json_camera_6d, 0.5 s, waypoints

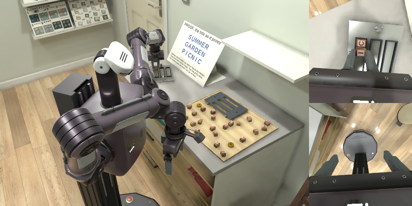R 73 200 997, 4 79 62, -39 58 -71, 110. L 7 -245 1856, 3 63 78, 100 -7 2, 23. Base. Camera 1004, -4 -79 -62
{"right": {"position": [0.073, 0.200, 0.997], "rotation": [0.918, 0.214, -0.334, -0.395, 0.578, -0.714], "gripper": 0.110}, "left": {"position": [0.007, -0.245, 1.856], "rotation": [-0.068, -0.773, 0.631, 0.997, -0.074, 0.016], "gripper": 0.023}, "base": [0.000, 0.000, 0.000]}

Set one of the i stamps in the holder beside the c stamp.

{"right": {"position": [0.073, 0.200, 0.997], "rotation": [0.918, 0.213, -0.335, -0.395, 0.579, -0.713], "gripper": 0.110}, "left": {"position": [0.008, -0.233, 1.868], "rotation": [-0.058, -0.771, 0.634, 0.998, -0.063, 0.014], "gripper": 0.015}, "base": [0.000, 0.000, 0.000]}
